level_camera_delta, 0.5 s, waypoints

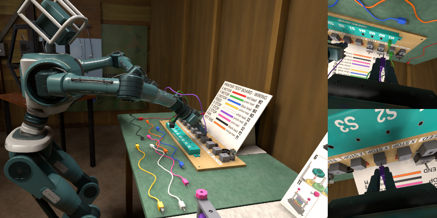R 199 398 1123, 69 70 18, -25 0 97, 13. L 0 298 1279, 68 71 17, -25 0 97, 13. Base. Camera 467, 1 25 97, 100 -3 0

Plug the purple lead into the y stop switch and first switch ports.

R502516500500500500487 L500500500500500500487 B500500500
